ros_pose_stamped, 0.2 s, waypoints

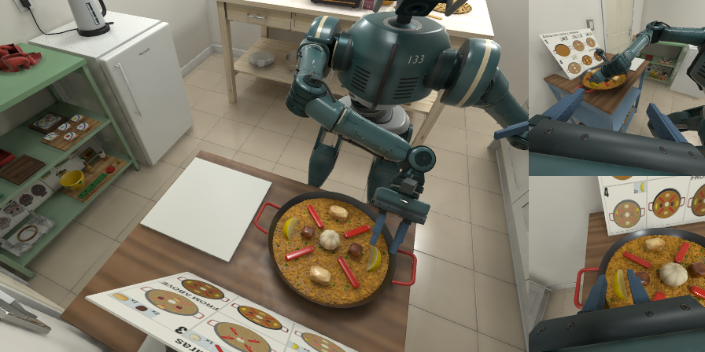R 565 108 84, 81 -6 -58, 0 -99 10, 36. L 296 321 234, 47 -82 -31, -88 -42 -22, 110. Base. Camera 939 -23 664, -60 -27 -76, -40 92 -1
right_pose: {position: {x: 0.5648, y: 0.1078, z: 0.0837}, orientation: {x: 0.889, y: 0.022, z: 0.454, w: 0.046}}
right_gripper: {position: 0.0356}
left_pose: {position: {x: 0.2962, y: 0.3214, z: 0.2345}, orientation: {x: 0.649, y: -0.484, z: 0.538, w: 0.234}}
left_gripper: {position: 0.1100}
base: {forward: 0.0000, left: 0.0000, turn_left: 0.000}

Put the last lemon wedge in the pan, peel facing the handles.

right_pose: {position: {x: 0.5473, y: 0.1008, z: 0.1307}, orientation: {x: 0.890, y: 0.022, z: 0.453, w: 0.046}}
right_gripper: {position: 0.0756}
left_pose: {position: {x: 0.2962, y: 0.3213, z: 0.2343}, orientation: {x: 0.649, y: -0.484, z: 0.538, w: 0.234}}
base: {forward: 0.0000, left: -0.0002, turn_left: 0.000}
